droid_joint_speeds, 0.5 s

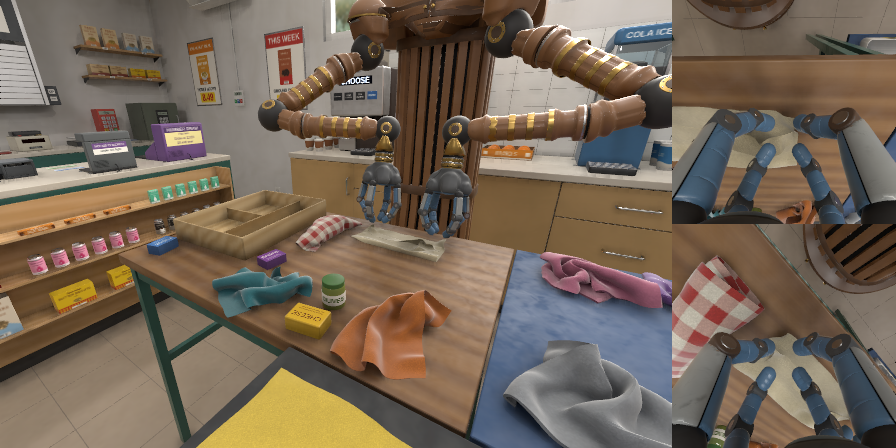R joints 34 64 -123 133 38 -91 18, 387 -29 50, 21 0 -98, 0 100 0, 39, tips 0 -29 179, 29 0 179, 0 29 179, -29 0 179. L joints 65 67 -131 140 32 -85 42, 395 187 50, 21 0 -98, -69 71 -15, 40, tips 0 30 179, 30 0 179, 0 -30 179, -30 0 179. Torso joints 435. Base. Camera 1256 401 391, -77 -53 -36, -56 83 -2

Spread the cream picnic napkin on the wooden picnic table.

[0.09, 0.09, 0.26, 0.06, 0.52, -0.02, -0.17, 0.75, 0.000, -0.010, 0.000, 0.009, 0.000, 0.000, 0.000, 0.009, 0.000, -0.009, 0.000, 0.000, 0.02, 0.16, 0.29, -0.01, 0.62, -0.01, -0.18, 0.74, 0.000, 0.008, 0.000, 0.010, 0.000, 0.000, 0.000, -0.010, 0.000, -0.010, 0.000, 0.000, 0.003, 0.000, 0.000, 0.000]
